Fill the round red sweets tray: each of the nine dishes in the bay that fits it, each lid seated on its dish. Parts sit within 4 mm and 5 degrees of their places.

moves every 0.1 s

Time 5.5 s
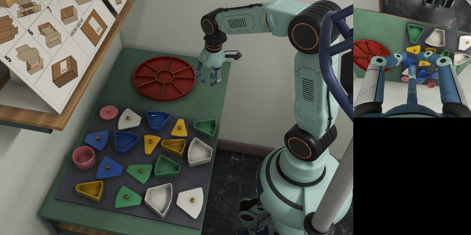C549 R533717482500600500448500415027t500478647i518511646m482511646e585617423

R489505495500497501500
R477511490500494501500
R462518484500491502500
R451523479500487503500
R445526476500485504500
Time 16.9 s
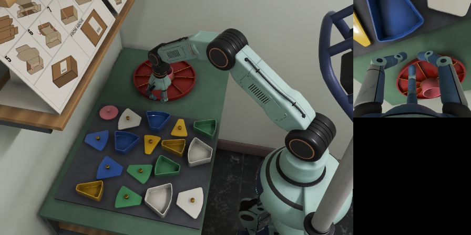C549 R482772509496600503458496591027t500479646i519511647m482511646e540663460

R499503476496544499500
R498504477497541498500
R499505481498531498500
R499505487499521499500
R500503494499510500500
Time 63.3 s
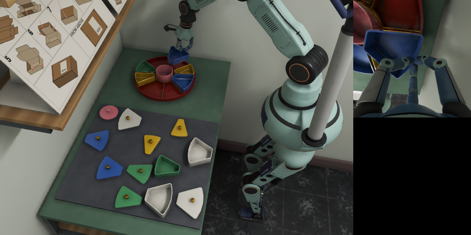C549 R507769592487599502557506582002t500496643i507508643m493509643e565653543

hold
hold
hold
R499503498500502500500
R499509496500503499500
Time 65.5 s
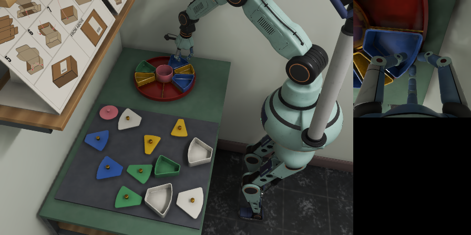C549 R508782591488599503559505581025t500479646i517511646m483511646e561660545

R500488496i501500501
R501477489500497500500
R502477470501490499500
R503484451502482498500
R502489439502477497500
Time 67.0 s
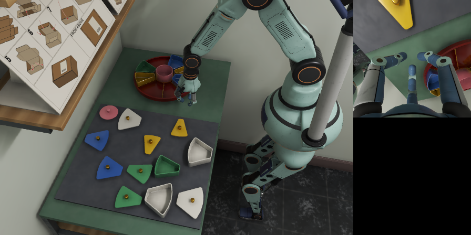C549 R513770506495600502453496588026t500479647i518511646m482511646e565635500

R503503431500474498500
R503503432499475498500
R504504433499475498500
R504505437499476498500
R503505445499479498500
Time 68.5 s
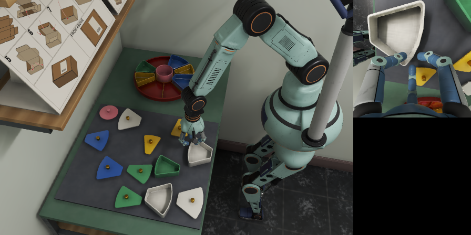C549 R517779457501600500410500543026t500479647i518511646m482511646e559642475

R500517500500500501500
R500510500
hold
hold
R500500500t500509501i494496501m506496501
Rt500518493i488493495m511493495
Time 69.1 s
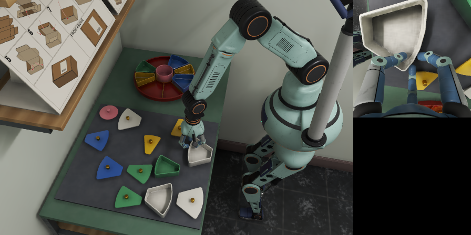C549 R517782457500600500410500543026t500479647i518511646m482511646e557644474

Rt500520491i488492494m512492494
Rt500520489i487492493m513492493
Rt500517491i488491492m511492494
Ri489490491m510491493
Rm508490493
Ri491489492
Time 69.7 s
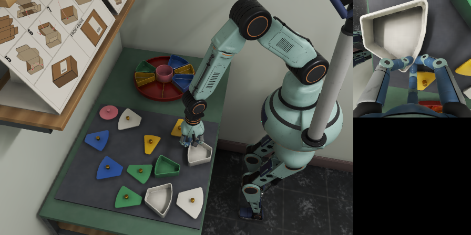C549 R517783457500600500410500543002t500495643i508508643m493508643e557644474

hold
Ri492489493m507490494
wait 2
R500487504
R498475511500501500500
R494474529499506500500
R489479547499510499500
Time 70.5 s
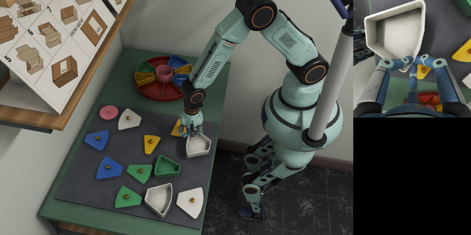C549 R515774465499600499412500548002t500494643i508508643m493508643e561639479

R486484559499513499500
R485487564499514499500
R486489566499514499500
R486489567500514500500
R485490566500514500500
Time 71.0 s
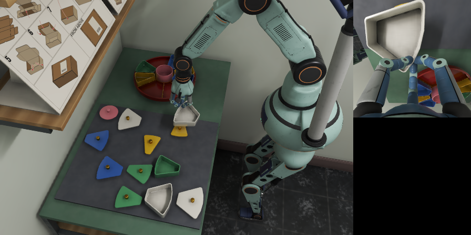C549 R507768497500600497426502567002t500494643i508508643m493508643e562637497

R485491565500514499500
R485492567500515499500
R486493565500514499500
R486493566500514500500
R486494566500514500500
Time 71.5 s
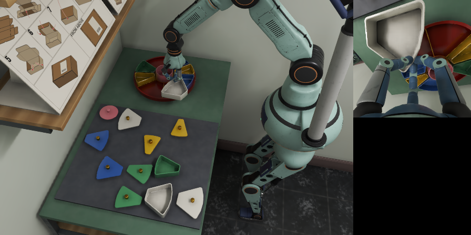C549 R498763536500600496449504586002t500494643i508508643m493508643e560642514

R485495565500514499500
R485496566500515499500
R486497565500514500500
R486497567500514500500
R485498566500515500500
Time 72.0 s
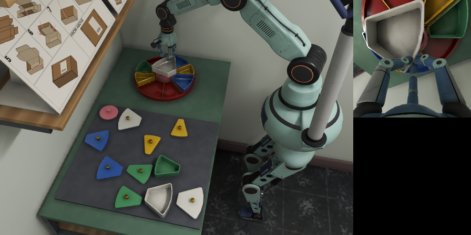C549 R490761572501600494474506596002t500494643i508508643m493508643e555656532

R485501563500514500500
R487507557500512500500
R489512550500511500500
R492518534501507500500
R495520518501503500500
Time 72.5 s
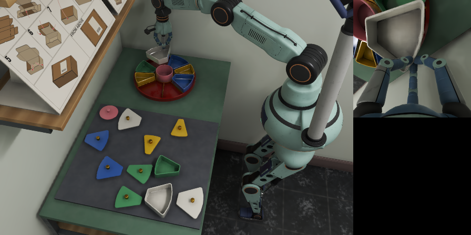C549 R484767597501600494493506600002t500494643i508508643m493508643e551683548

R497512506
R499503501
hold
R500500500500500501500
hold
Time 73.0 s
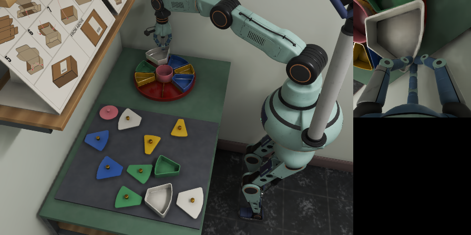C549 R484769598500600495493505600002t500494643i507508643m493508643e550688549

hold
R500505500496502503500
R500513501494503506500
R501521502495502505500
R501525501498501502500
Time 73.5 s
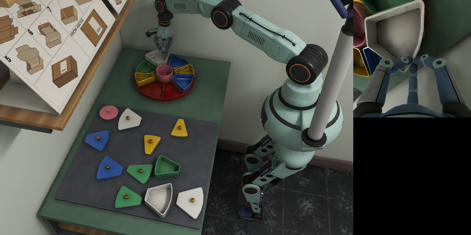C549 R484775598495599489495511599002t500494643i507508643m493508643e552690551

R499523500
R499516499
R500507500
hold
R500500500
hold
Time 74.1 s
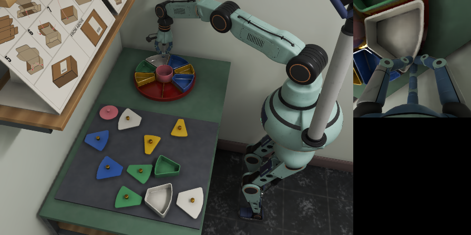C549 R484782598494599489496511599002t500494643i507508643m493508643e551694552

Rt500511493i494493495m506493496
Rt500504498i498497499m502497499
Rt500499500i501501500m499500500
Rt500497500i503501500m497501500
R500500501t500495500i505502500m495502500
Rt500488501i510503502m490503502
Rt500489502i508502503m490503503
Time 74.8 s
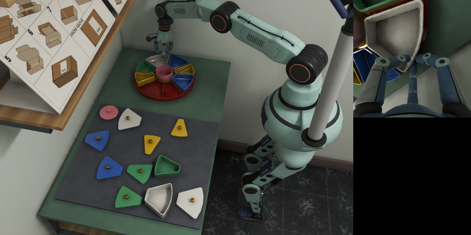C549 R484782598494599488496511599017t500485644i514510644m486511644e551695552

Rt500492502m494501502
Rm497500502
R500497500t500498501m499499501
R500487498
R500476494500499500500i501500500
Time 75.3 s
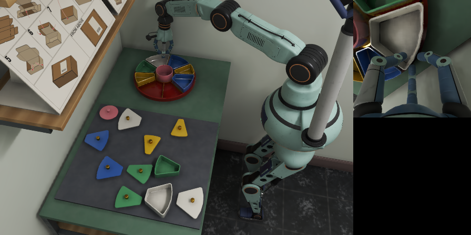C549 R484778598494599489495511599026t500479646i518511646m482511647e551692552

R499472478501496500500
R499475460501492500500
R499482445501488501500
R498490438502486501500
R498495436502486500500
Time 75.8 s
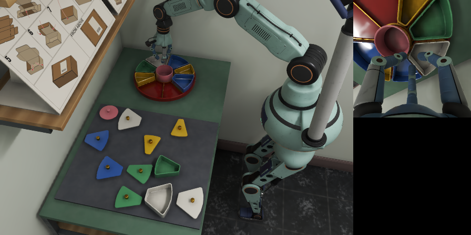C549 R483769572494599491476508597027t500479646i518511646m482511647e552667539

R498497435502485500500
R499497436502485500500
R499497436501485500500
R498498434501485500500
R498499434501485500500
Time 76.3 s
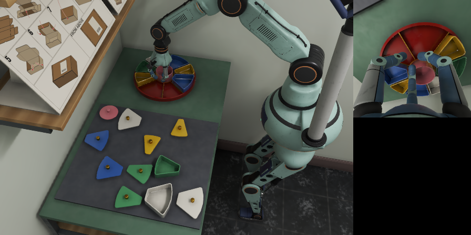C549 R483767537496600493450504587027t500479646i518511646m482511647e551654520

R498499436501486500500
R498499434501485500500
R499501436501485500500
R498501434501485500500
R498502435501485500500
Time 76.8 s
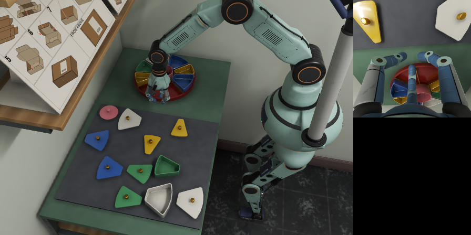C549 R482767505497600495430502571027t500479646i518511646m482511647e551649502

R498502435501486500500
R499503436501486500500
R499504435501485500500
R498504435501485500500
R498504436501485500500
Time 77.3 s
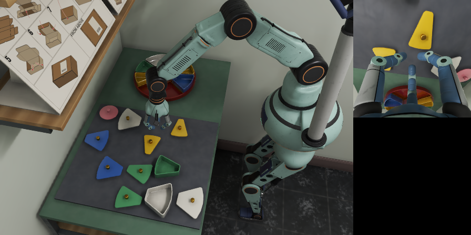C549 R482769466499600498412500547027t500479646i518511646m482511647e549651484

R499505435501485499500
R499505436501485499500
R498506441501486500500
R499507446500488500500
R500507459500492500500
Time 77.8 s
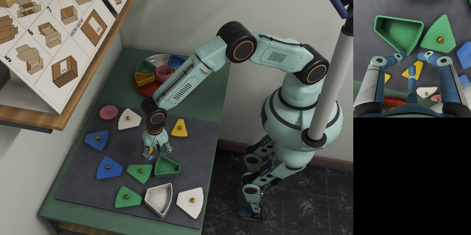C549 R482772435500600500403500523027t500479646i518511646m482511647e547660466

R499507473500495500500
R499504488
hold
hold
R500500500
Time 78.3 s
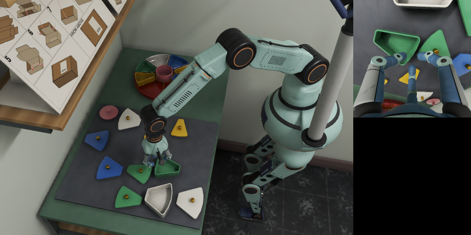C549 R481774430500600500402500520027t500479646i518511646m482511647e547664462

R500502500
R499509501
R498517502499500500500
R498520501
R500518500
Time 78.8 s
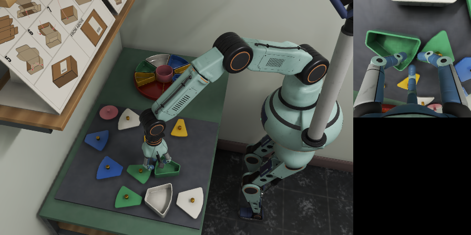C549 R481781430500600500402500521027t500479646i518511646m482511647e545667462

R500510500
R500503500
R500500500
hold
Rt500509501i494496501m507496501
Rt500518494i489493496m512493495
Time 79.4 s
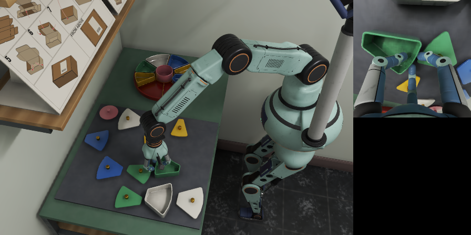C549 R481783430500600499402500520025t500480647i518511647m483510647e544669461

Rt500519493i488493495m513492494
Rt500520489i487492493m513492492
Rt500518490i488492493m512491491
Rt500518490i489490492
Rt500518489
Ri492489493m508489493
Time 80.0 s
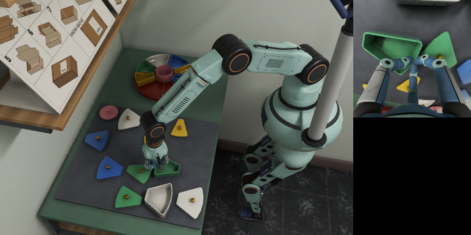C549 R481783430500600499402500520002t500495643i507508643m493508643e544669461

hold
Ri493489493
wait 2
R501488503500499500500
R502477509500496500500
R505475526501486500500
R508480543502474499500
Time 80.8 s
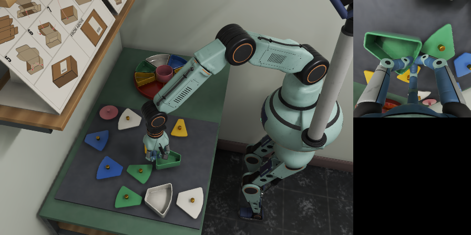C549 R482774438500600500400500506002t500495643i507508643m493508643e547662465

R510486555502466499500
R511489562502461499500
R511492563502460498500
R511493563502460498500
R511494564502459499500
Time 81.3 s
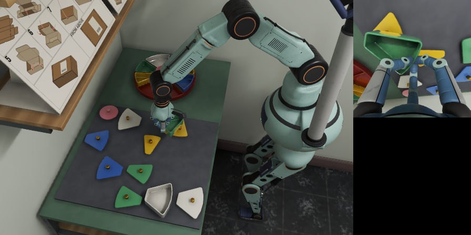C549 R488770468501600502418502443002t500495643i507508643m493508643e551649482

R512495563503460499500
R512496564503459499500
R512497564502459498500
R511498563502460499500
R511500562502461499500
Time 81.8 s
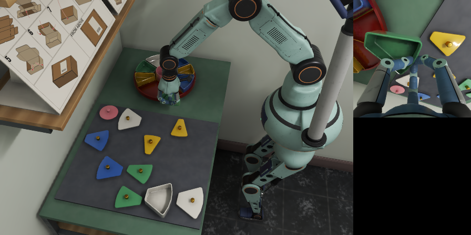C549 R494768506499600505487504401002t500495643i507508643m493508643e555643498

R510500558501463499500
R509502550501468499500
R507504537502477499500
R505505524501486500500
R502503511501494500500
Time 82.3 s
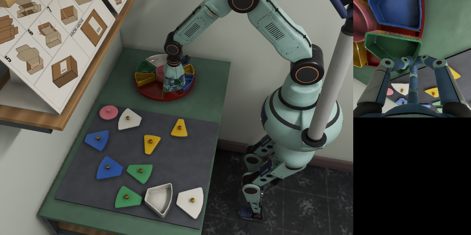C549 R498770527498600504530504405002t500495643i507508643m493508643e557643509

hold
hold
R500499500
hold
R499504500
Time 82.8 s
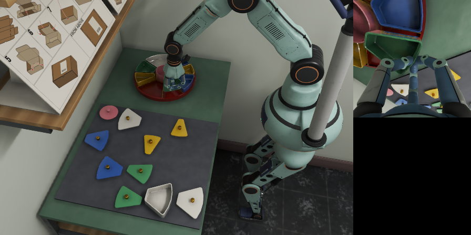C549 R498770527498600505531505405002t500495643i507508643m493508643e557643510

R498511500501501499500
R497517501
R498522501
R499521501
R501518500
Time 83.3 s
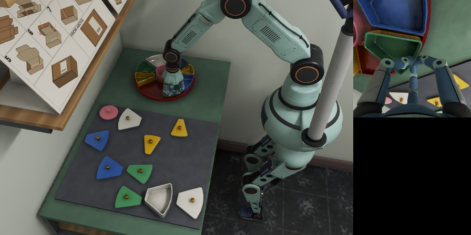C549 R497780528500600506530506405002t500495643i507508643m493508643e552650511

R501512500
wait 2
R500500500
hold
Rt500509495i496494497m504494497
Rt500499500i499500500m501500500
Rt500498500i502501500m498501500
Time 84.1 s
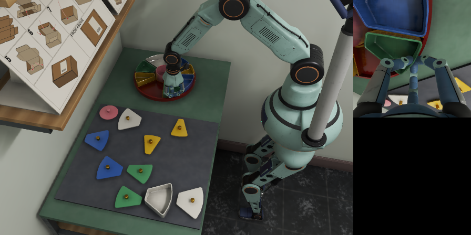C549 R497782528499600506530506405004t500494644i508509644m493509644e550651511

R500500499t500496500i504502500m496502500
R500499499t500490501i508503501m492503501
Rt500486502i510503502m490502502
Rt500489502i506500502m493500502
Ri503499502m496499502
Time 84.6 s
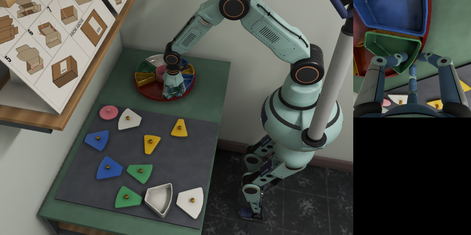C549 R497782527499600506530506405025t500479646i517511645m483511645e551651511

hold
R500494498i501500501m499500501
R500482494
R500476480500497500500
R500480459500491499500
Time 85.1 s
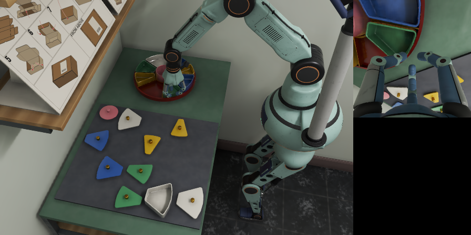C549 R497774521499600506533506406026t500479646i518511646m482511646e554647508

R499487443500487499500
R499492436499485499500
R500495434499485499500
R499496433498485499500
R499496433498485499500
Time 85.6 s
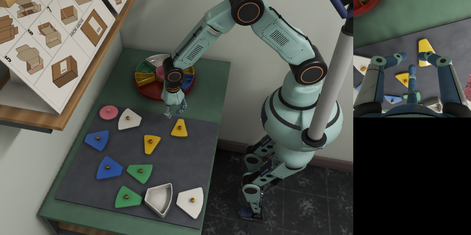C549 R497770486499600505558504419026t500479646i518511647m482511646e555643491

R499497432499484499500
R499498431499484499500
R499499433498485499500
R500500433498485499500
R500501433498484500500
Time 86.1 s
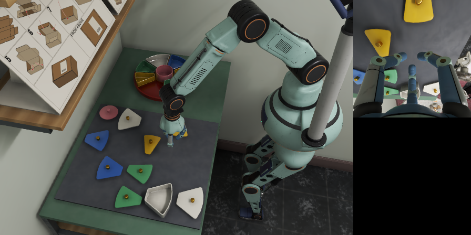C549 R497770449500600504579502439026t500479646i518511647m482511646e555646473

R499502433498484500500
R499502433498485499500
R499503432498485499500
R499503434499485500500
R500504436499485500500
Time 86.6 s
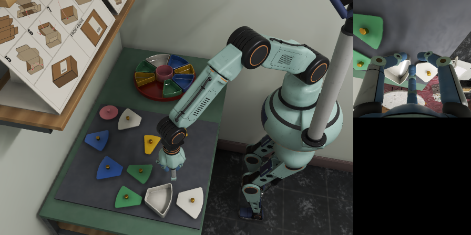C549 R497771412500600502594501465026t500479646i518511647m482511646e555657455

R500505440498486500500
R499506451498489500500
R499507465499493501500
R500506479499496501500
R500503491
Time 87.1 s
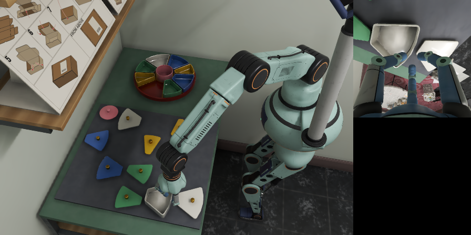C549 R497774392500600501598500479026t500479646i518511647m482511646e555669442

hold
hold
hold
R498505502
R497510503499500499500
